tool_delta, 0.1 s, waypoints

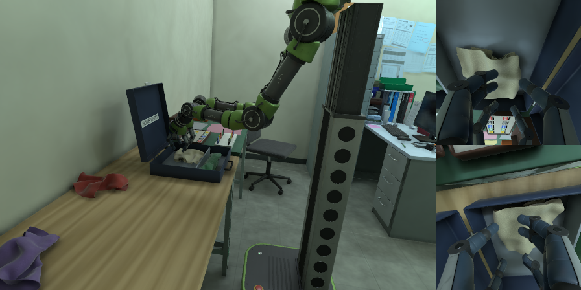R -165 460 1430, -5 100 -4, 97 4 -23, 31, tips 0 -25 145, 12 24 146, -12 24 147. L -182 460 1333, 0 96 27, -99 -4 16, 34, tips 0 26 146, 12 -25 147, -12 -25 147. Base. Camera 1356, 1 31 95, 100 -5 0

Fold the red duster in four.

R500504475507500503500t500499500i500501500m500501500 L504499478493503500501t500500500i500500500m500500500 B500499500
